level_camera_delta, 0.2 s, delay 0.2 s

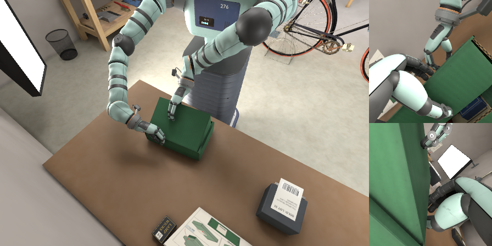R -132 695 384, 35 90 -26, 83 -43 -37, 15, tips 12 26 104, 17 53 105, 4 53 106. L -66 641 484, -12 96 -25, 42 28 87, 62, tips 13 -1 104, 18 -76 105, 3 -76 105. Base. Camera 761, -4 83 56, 100 5 0

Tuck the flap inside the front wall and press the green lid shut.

R501501501500500500499t500500500i501499501m500500500 L504517511480499509483t501491500i499500500m500500500 B500500500
